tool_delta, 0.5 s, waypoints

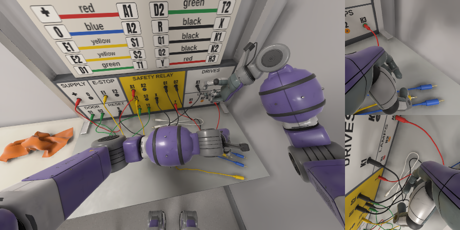R 120 308 357, -95 30 12, 31 95 7, 11, tips 17 29 106, 18 66 108, 6 43 74, -10 40 66. L 239 469 190, 50 83 -24, -26 -12 -96, 11, tips 17 -28 107, 17 -66 108, 7 -43 74, -10 -40 66. Base. Head 0 52. Camera 1362, 0 79 62, 100 0 0

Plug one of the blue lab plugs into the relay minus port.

R476510487513492501499t500500500m500500500r500500500 L518484559501496517501t500500500i500499500m500500499r500500500 B500500500
